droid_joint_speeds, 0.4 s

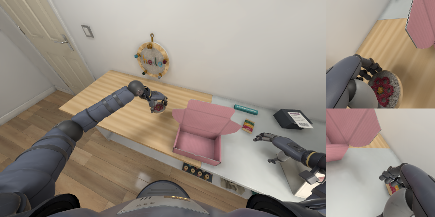R joints -17 17 61 123 66 -93 -42, 307 -471 117, 17 4 -98, 96 23 17, 82, tips 15 -2 124, 21 95 126, 4 95 125, -12 96 121, -28 95 107. L joints 54 27 -60 94 59 -64 0, 565 25 121, 2 -2 -100, -59 81 -2, 84, tips 14 4 124, 21 -94 126, 4 -95 125, -13 -90 121, -27 -89 109. Torso joints 725. Base. Head 0 50. Camera 127 0 632, 64 0 -77, 0 -100 0

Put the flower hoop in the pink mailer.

[0.00, 0.00, 0.00, 0.00, 0.00, 0.00, 0.00, 0.14, 0.000, 0.000, 0.000, 0.000, 0.000, 0.000, 0.000, 0.000, 0.000, 0.000, 0.000, 0.000, 0.000, 0.000, 0.000, -0.18, 0.41, -0.03, 0.72, 0.19, -0.03, -0.14, 0.29, 0.000, 0.000, 0.000, 0.000, 0.000, 0.000, 0.000, 0.000, 0.000, 0.000, 0.000, 0.000, 0.000, 0.000, 0.000, 0.000, 0.000, 0.000, 0.000, 0.00, 0.00]
